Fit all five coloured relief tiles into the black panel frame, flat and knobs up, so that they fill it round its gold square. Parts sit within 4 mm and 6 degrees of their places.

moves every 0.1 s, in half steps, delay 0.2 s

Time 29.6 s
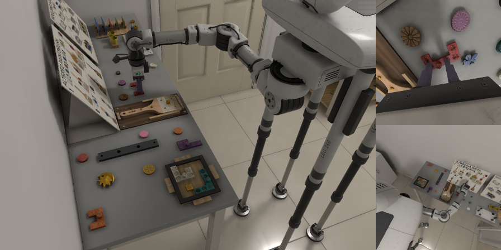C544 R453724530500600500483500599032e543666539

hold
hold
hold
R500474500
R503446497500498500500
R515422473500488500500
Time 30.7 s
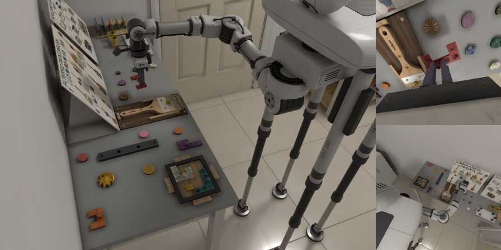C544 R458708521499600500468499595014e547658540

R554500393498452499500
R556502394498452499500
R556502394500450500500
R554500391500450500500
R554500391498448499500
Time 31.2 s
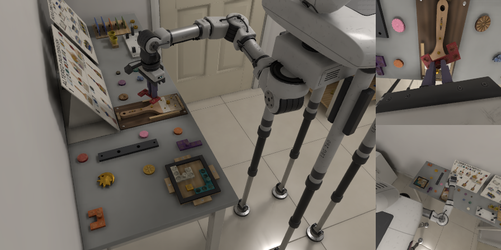C544 R472707495500600500435500576014e550657541

R554500393499448497500
R556502394499450497500
R556500394498452499500
R556500394498452499500
R553500395500454500500
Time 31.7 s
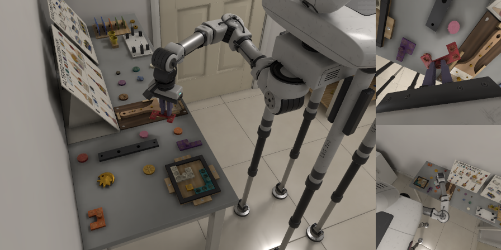C544 R487707468500600501408500540014e544656538

R553502395500456500500
R553504395498460499500
R554512398498464499500
R549520407498468499500
R534534433500478500500
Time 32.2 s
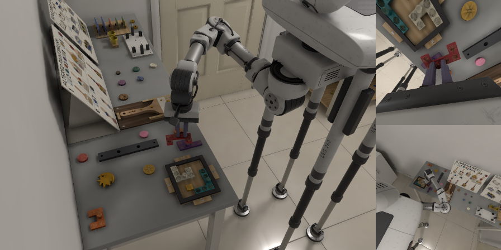C544 R501707441500600500400500501014e528654527

R519540462500488500500
R509536486498494499500
R503524497
R500514500500500500500
R498510499
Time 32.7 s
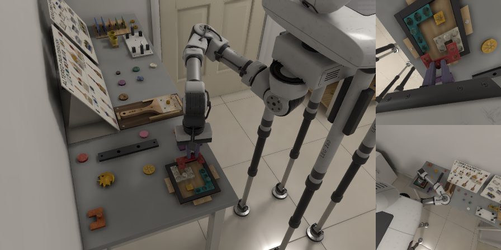C544 R509715427500600500401500483014e517656517

hold
hold
R500500500
hold
hold
R499506502
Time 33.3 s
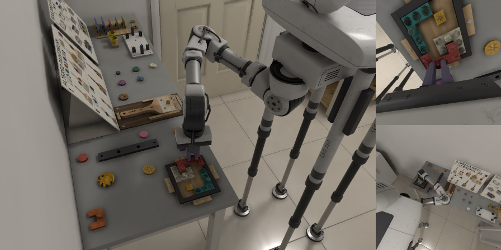C544 R509717426500600500401500483014e517657517

R499512502
R499516502
R500516500
R500514500
R500512500
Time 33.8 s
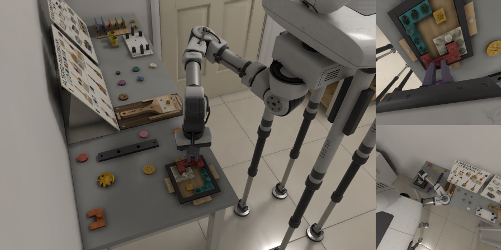C544 R509720427500600500401500483014e517658517

R502510501
R502510501
R500508500
R500506500
R500504500
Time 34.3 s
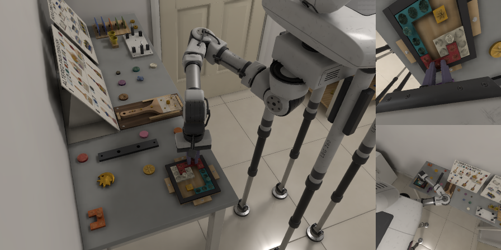C544 R509723427500600500401500483014e516659517

hold
hold
R500500500500500500510
R500500500500500500507
hold
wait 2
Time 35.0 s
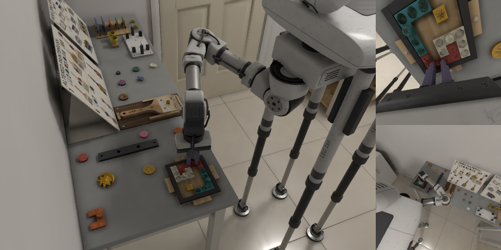C544 R509723427500600500401500483016e516660517

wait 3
R500480500
R500458506500500500511
R495448536
R488452570
R483472589e574512570
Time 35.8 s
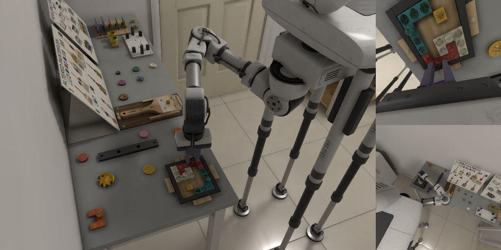C544 R509719427500600500401500483021e517658518

R484492587
R489510566
R493516542
R498520518
R498518506
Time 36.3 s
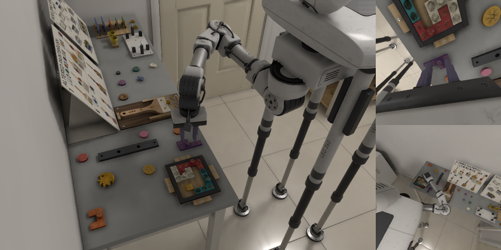C544 R505714446500600499401500483032e533660532

R500512500
R500506500
hold
hold
hold
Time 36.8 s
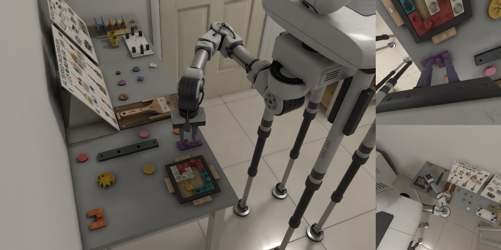C544 R505717448500600500401500483032e535662534

R500512500
R500526500
R501532498
R501530498
R500522500
R499514502
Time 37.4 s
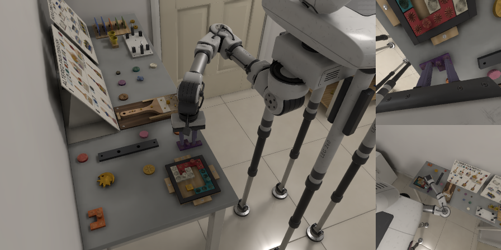C544 R505722448500600500401500483032e535664534

hold
hold
hold
R500500500500500500468
hold
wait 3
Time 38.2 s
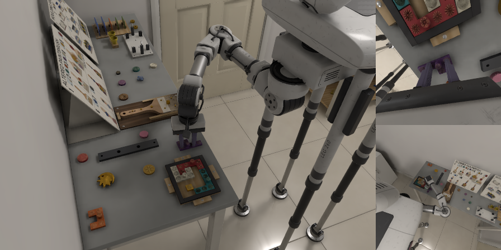C544 R505725448500600500401500483032e535665534

hold
hold
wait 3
R501476498
R501450496500494500500
R504432482500470500500
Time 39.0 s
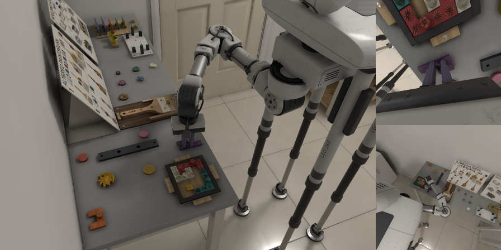C544 R505724448500600500401500483014e535665534

R509432467500444500500
R511444453500430500500
R514462446501428498500
R515478442501428498500
R515488442500430500500
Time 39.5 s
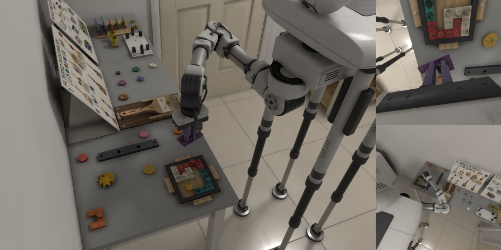C544 R507709441500600500415500447014e530660530

R515494442500430500500
R515498442500430500500
R515504440500430500500
R516508438500430500500
R517514436500432500500
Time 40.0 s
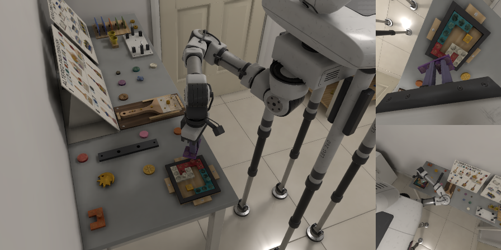C544 R511707426500600500463500407014e516661517

R516522438498438499500
R511532453498454499500
R507538473500472500500
R504532489499488502500
R501524496
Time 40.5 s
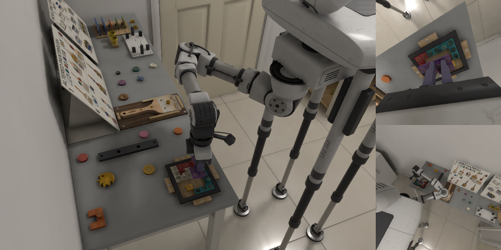C544 R514712412500600500514500401014e505665502

R500514500
R499510502
R499504502500500500500
R500502500
hold
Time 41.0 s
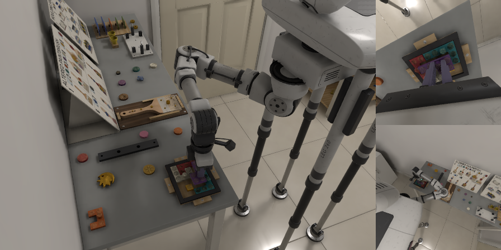C544 R515717411500600500517500401014e504668501

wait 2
R497506501
R497512501
R500518500
R500518500500498500500
R500514500
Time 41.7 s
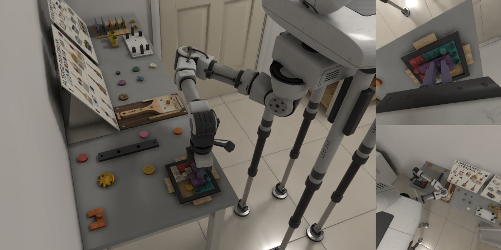C544 R514719411500600500517500401014e504669501

R500512500
R500510500
R500510500
R500508500
R500506500
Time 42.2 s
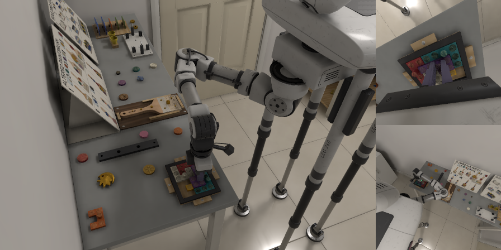C544 R514723411500600500518500402014e504671501

hold
hold
hold
hold
R500500500500500500510
R500500500500500500507
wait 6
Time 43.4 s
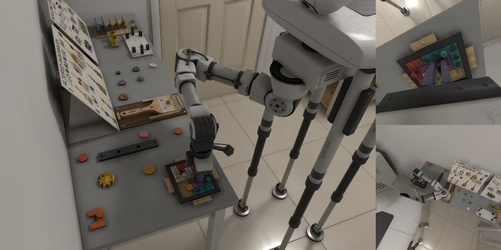C544 R514723411500600500518500402014e504671501

hold
hold
R502476501
R495452496500500500511
R466436483499500502500
R430440469501500504500
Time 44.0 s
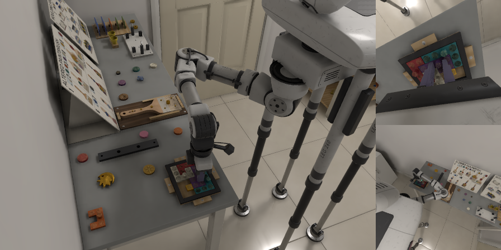C544 R515720411500600500518500402021e504671501

R406458459501500504500
R399478454500500506500
R396494451498502508500
R392500450499500508500e480504451
R392500452499500508500
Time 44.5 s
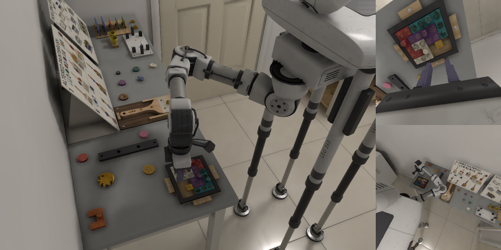C544 R495709402496600500518500402032e501664493

R392502452499500510500
R392502452499500510500
R392500450499500510500
R392500450497500510500
R394502451497500510500
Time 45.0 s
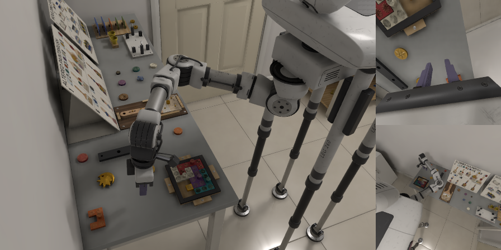C544 R468709389490599499517501402032e496664479

R395508453499500508500
R403514456499500508500
R426524468
R454530481
R478530491
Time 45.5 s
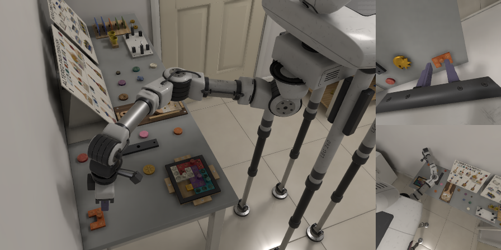C544 R442711377484599498517500402032e494663460

R493522496
R500514500499500502500
R499508502
hold
hold
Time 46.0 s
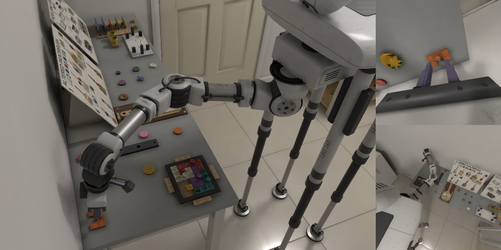C544 R438716375483599497517500402032e494666455

hold
R501512498
R501526498
R501534498
R500530500
R502520501
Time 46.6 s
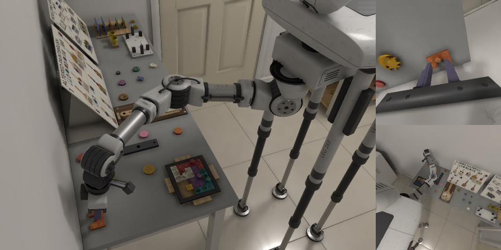C544 R438719375483599497517500402032e494668455

R500514500
hold
hold
hold
R500498500500500500468
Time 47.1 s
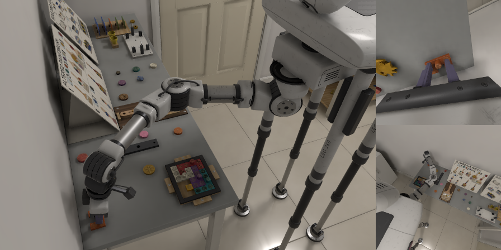C544 R438724375483599497517500401032e494670455

hold
R500500500
hold
hold
hold
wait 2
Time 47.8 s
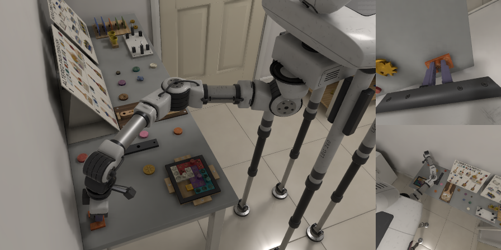C544 R438724375483598497517500401014e494670455

R500476500
R504452501500506500500
R515434507500530500500
R531436514500558500500e503470505
R542446520500572500500
R548462522500574500500
R549476522500572500500
